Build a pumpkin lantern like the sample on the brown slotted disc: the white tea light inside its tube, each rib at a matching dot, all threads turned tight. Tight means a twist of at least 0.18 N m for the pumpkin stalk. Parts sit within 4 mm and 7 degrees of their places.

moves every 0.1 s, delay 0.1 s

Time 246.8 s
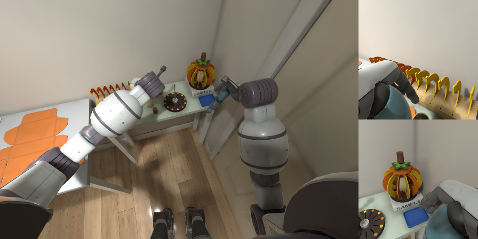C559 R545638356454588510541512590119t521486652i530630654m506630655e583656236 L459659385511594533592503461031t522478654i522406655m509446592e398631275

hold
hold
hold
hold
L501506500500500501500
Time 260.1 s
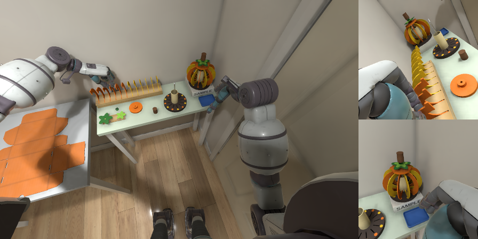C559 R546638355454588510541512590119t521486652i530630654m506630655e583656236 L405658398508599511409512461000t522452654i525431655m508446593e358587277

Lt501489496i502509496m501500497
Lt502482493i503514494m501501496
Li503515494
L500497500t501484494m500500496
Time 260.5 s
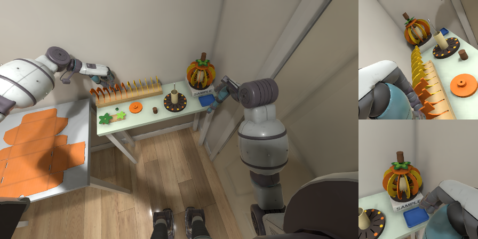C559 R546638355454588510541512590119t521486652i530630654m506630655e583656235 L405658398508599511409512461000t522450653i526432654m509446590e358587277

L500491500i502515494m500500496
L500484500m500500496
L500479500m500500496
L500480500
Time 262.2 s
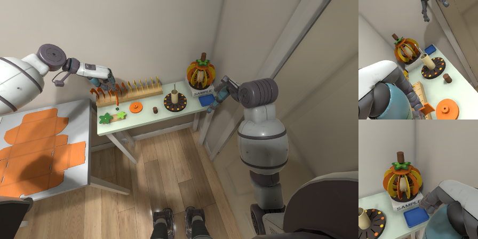C559 R546638356454588510541511590119t521486652i530630654m506630655e583656236 L419644379509599510406512469000t521450652i526433654m509445579e348580266

L563499514498508499500t504485495e525513537
L562501523498507499500e533517545
L560501528499507499500e537515547
L559504529499507499500e541514548
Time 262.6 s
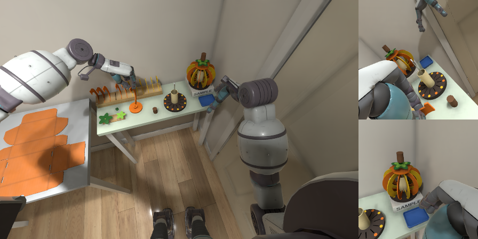C559 R545638356454588510541512590119t521486652i530630654m506630655e583656235 L445644384511599506403512479000t522450653i526433654m509445579e357585278

L558503531500507500500e545511547
L558504532500507500500e549509546
L559506531499507500500e552507544
L559508530499507500500e555506541
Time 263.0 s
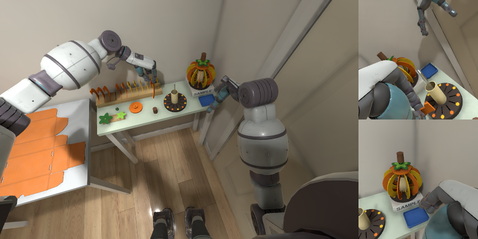C559 R545638356454588510542511590119t521486652i530630654m506630655e583656236 L470646396512599504401512490000t522450653i526433654m509445579e376590298

L558509528500507500500e556504538
L552509524500506500500
L546510519500505500500
L536508512500504500500
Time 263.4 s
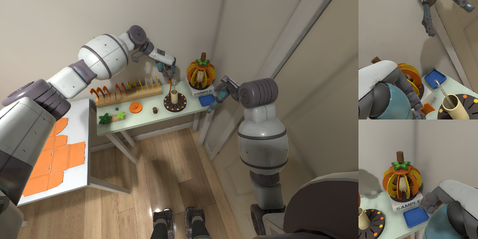C559 R545638355454588510542512590119t521486652i530630654m506630655e583656235 L493650407512599500401512499000t522450653i526433654m509445579e399591314

L525506506
L510505497501501500500
L500505490
L496504491
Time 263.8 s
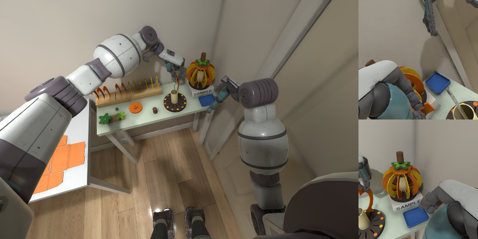C559 R545638355454588510541512590119t521486652i530630654m506630655e582656235 L501652408512599500401512502000t522450653i526433654m509445579e411593319

L498504495
L500504498
L501505499
hold
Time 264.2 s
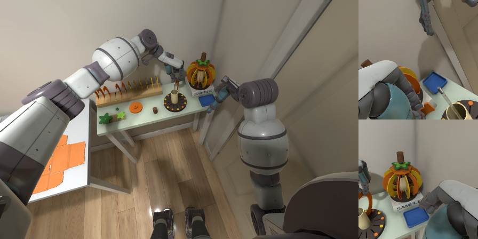C559 R546638355454588510541512590119t521486652i530630654m506630655e583656236 L501654406512599500401512502000t522450653i526433654m509445579e409594317

L500501500
L500501500
hold
hold
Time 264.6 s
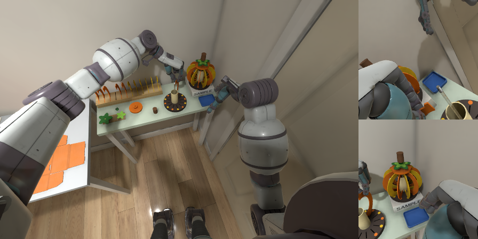C559 R546638355454588510541512590119t521486652i530630654m506630655e583656236 L501655406512599500401512502000t522450653i526433654m509445579e409595317

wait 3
L500499500
L501500500
L501501500
L501503500
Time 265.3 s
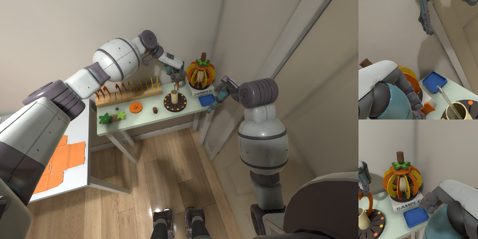C559 R546638355454588510541512590119t521486652i530630654m506630655e583656236 L501655406512599500401512502000t522450653i526433654m509445579e409595317

L500504500e499498500
L500505498501500500500
L498504497503500500500
L498504495504500499500
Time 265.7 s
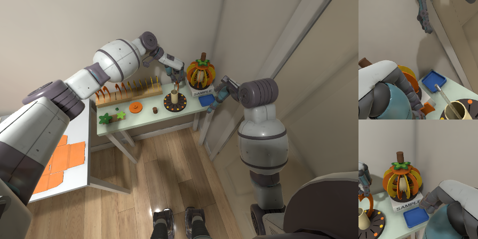C559 R545638356454588510541512590119t521486652i530630654m506630655e583656236 L501656406512599501401512502000t522450653i526433654m509445579e409595317

L498503495504500499500
L499503496503500499500
L500504498t504486495i502514495
Lt502494498i501506498
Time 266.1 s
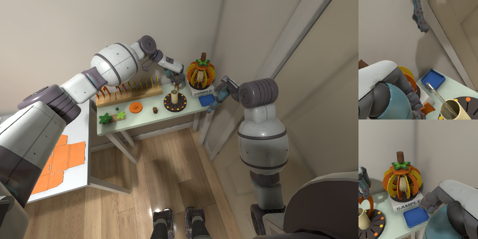C559 R546638356454588510541512590119t521486652i530630654m506630655e583656236 L501658404514599506401513503000t522450653i526433654m509445579e405597314

Lt499500500i500499500
Lt500501500
hold
Lt501501500i500500499
Lt501502500i500498500
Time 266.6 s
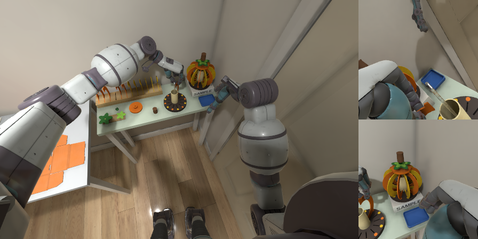C559 R545638356454588510541512590119t521486652i530630654m506630655e583656236 L501658404514599506401513503000t521452653i526431655m509445579e405597314

Lt500503500
Li499498500
Lt500503500m500501504
Lt500502500i499499500m500500507
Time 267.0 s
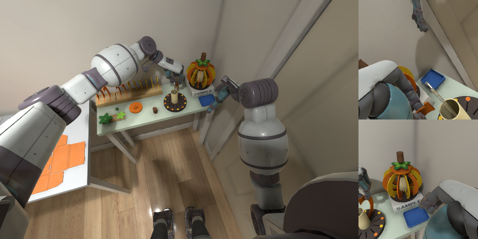C559 R545638355454588510541512590119t521486652i530630654m506630655e583656235 L501658404514599506401513503000t522454653i525429654m509445579e405597314

Lm500501506
Lt500501500i500499500
Li500499500m500502505
Lm500502505
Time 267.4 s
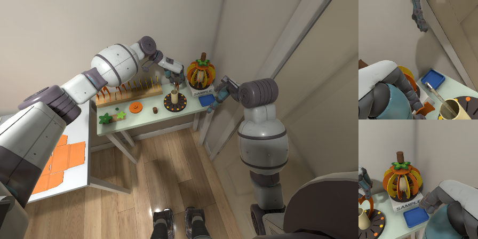C559 R545638355454588510541512590119t521486652i530630654m506630655e583656236 L501658404514599506401513503000t522456653i525428654m509446585e405597314

L500492501
L500480503m500498504
L496469506501497500500
L488467507501494501500
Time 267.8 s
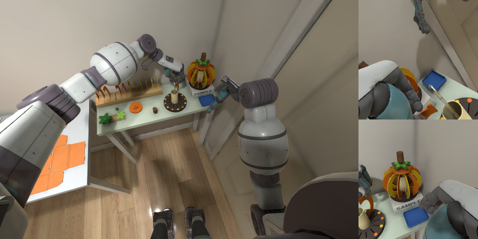C559 R546638355454588510541512590119t521486652i530630654m506630655e583656235 L501654405514599506401513503000t522457653i525427654m509447590e405596314

L472474508501491501500e474485494
L457483510502489501500e468487488
L446495509502488501500e464493482
L442502506502488501500e464497478
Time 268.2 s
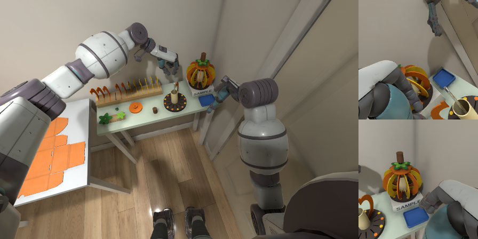C559 R545638356454588510541512590119t521486652i530630654m506630655e582656236 L490643409511599510401512492000t522456653i525427654m509445593e395590312

L442506504502488502500e465498476
L445505503502488502500e468496476
L452508503502489502500
L461511503502491501500
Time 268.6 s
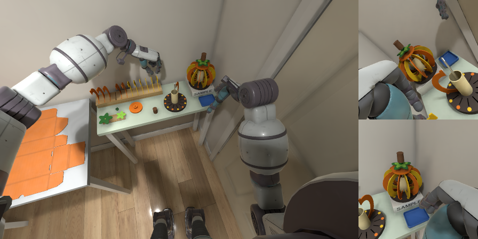C559 R546638356454588510541512590119t521486652i530630654m506630655e583656236 L466645411507599514404510475000t522456653i525427654m509445593e381588303

L475514503501494501500
L487515502500496501500
L497510501
hold
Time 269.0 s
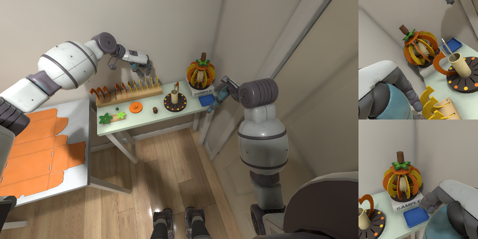C559 R546638356454588510541512590119t521486652i530630654m506630655e583656236 L454650412504599516407510465000t522457653i525427654m509445593e376589298

hold
hold
L500506499500500501500
L500512499
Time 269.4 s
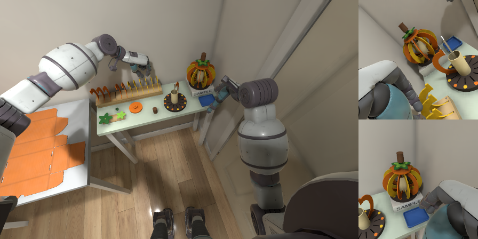C559 R545638356454588510541512590119t521486652i530630654m506630655e583656236 L454651412504599516407509465000t522457653i525427654m509445593e376590298

L501515499
L500513500
L500509500501500500500
L499507500
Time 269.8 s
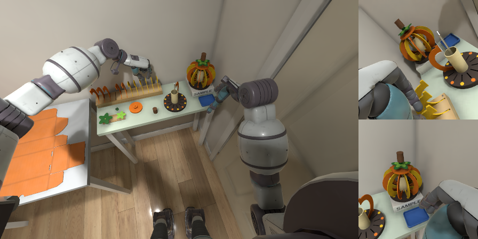C559 R545638356454588510541512590119t521486652i530630654m506630655e583656236 L454656412503599516407509465000t522456653i525427654m509445593e377592297

hold
hold
hold
Lt500498500i500501500
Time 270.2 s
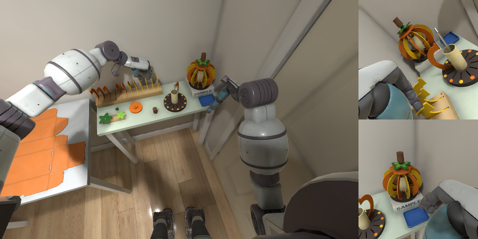C559 R545638356454588510541512590119t521486652i530630654m506630655e583656236 L454658412503598517407509465000t522456653i525427654m509445593e377593297

Lt500496500i500503500
hold
Lt500496500i500503500
Lt499497500i500503500
Lt499497500
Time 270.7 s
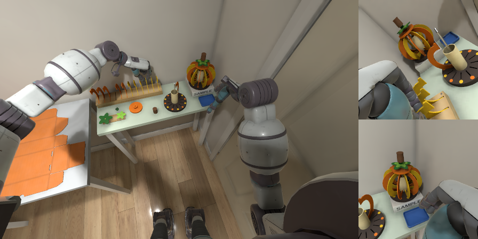C559 R545638356454588510541512590119t521486652i530630654m506630655e583656236 L454658412503598517407509465000t522452653i524430655m509445593e377593297

Lt500501500i500500501
Lt501495498i501505498m500500499
Lt502488496i502511496m500501496
Lt502483494i503516493
L500497500m500500496
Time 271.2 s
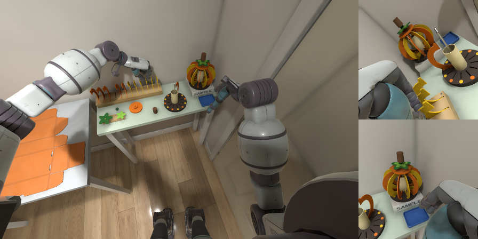C559 R545638356454588510541512590119t521486652i530630654m506630655e583656236 L454658412503598517407509465000t522450653i525432654m509446590e377593297

L500491500m500500496
L500484500m500500496e495490502
L500479500m500500496
L501480500m500500496
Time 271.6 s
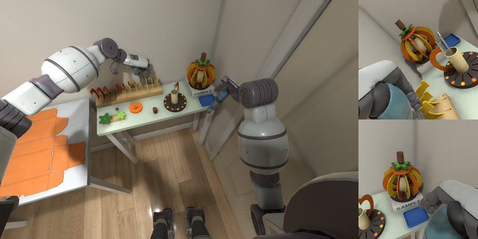C559 R545638356454588510541512590119t521486652i530630654m506630655e583656236 L454654412503598517407509465000t522450652i525432654m509446585e376591297

L501486500
L500493500i502514495m500500496
hold
hold
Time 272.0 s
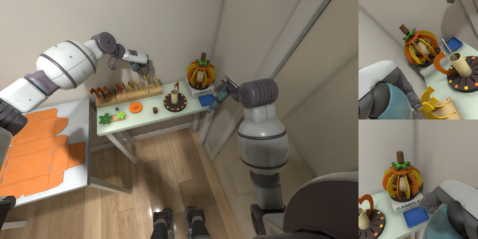C559 R545638356454588510541512590119t521486652i530630654m506630655e583656236 L454648412503598517407509465000t521450652i525432654m509446581e375588298

Lm500498498
hold
L502500493
L506499481499499500500
L512500467
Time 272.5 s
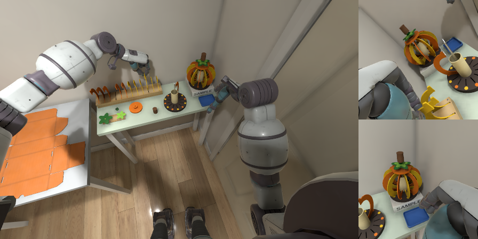C559 R545638356454588510541512590119t521486652i530630654m506630655e583656235 L455648411503598517407509465000t521450652i525432654m509444578e374588297

L520501456499498499500
L528504460499498498500e488502486
L537506477498498498500
L544508500498498499500
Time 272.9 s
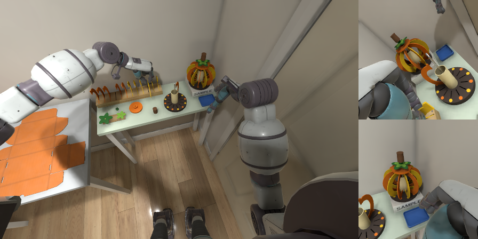C559 R546638356454588510541512590119t521486652i530630654m506630655e583656236 L462649396503599516408509462000t521450652i525432654m509444578e368589290

L550508520498497499500
L548504531498497498500
L541501531498498498500
L531499526499498499500e531500525
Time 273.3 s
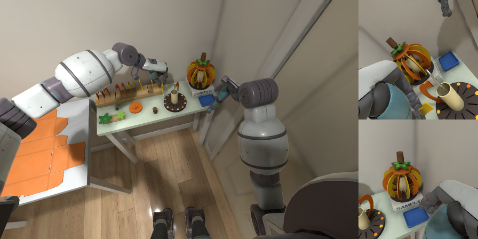C559 R545638355454588510541512590119t521486652i530630654m506630655e583656235 L481652400505599513409510459000t521450652i525432654m509444578e380593299

L522498518
L514500507
L509502495
L504504490
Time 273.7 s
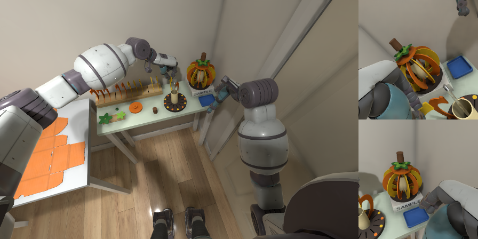C559 R545638355454588510541512590119t521486652i530630654m506630655e583656235 L492651408506599512410510457000t521450652i525432654m509444578e391593308

L501504493
L500503498
L500504499
L500504499
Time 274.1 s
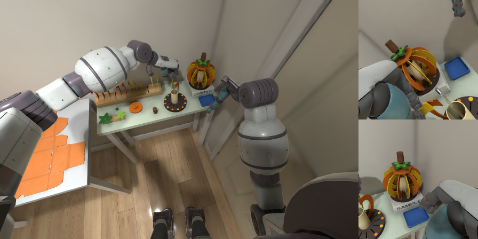C559 R546638355454588510541512590119t521486652i530630654m506630655e583656236 L493653405506599512410510457000t521450652i525432654m509444578e390594306

L500503500
L500501500
L500501500
hold
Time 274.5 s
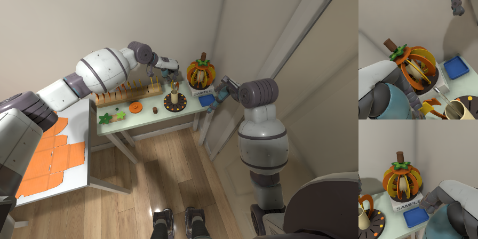C559 R546638355454588510541512590119t521486652i530630654m506630655e583656236 L493654405506599512410510457000t521450652i525432654m509444578e390595306

hold
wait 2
L501501500
hold
hold
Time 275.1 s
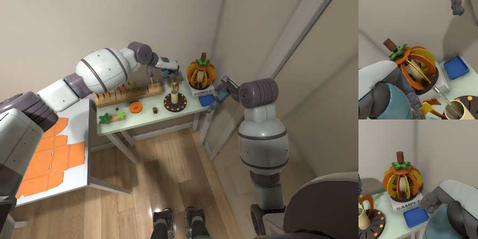C559 R546638355454588510541512590119t521486652i530630654m506630655e583656236 L494654405506599512410510457000t521450652i525432654m509444578e390595306

L500502500
L500503500
L500505499t504485495
L500504498501499500500
